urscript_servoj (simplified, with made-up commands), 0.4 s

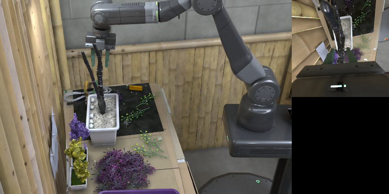R joints 0 41 52 4 82 -93, 684 -46 1072, 9 7 -99, -99 -4 -10, 40. Torso joints 430. Base. Camera 475 1307 1906, 2 -81 -59, -100 -2 0
servoj([-0.0056, 0.7140, 0.9066, 0.0689, 1.4255, -1.6175])
rq_move(163)
set_torso([0.430])
set_base([0.000, 0.000, 0.0000])

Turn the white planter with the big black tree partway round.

servoj([0.0169, 0.6018, 1.1347, 0.1438, 1.0626, -1.8284])
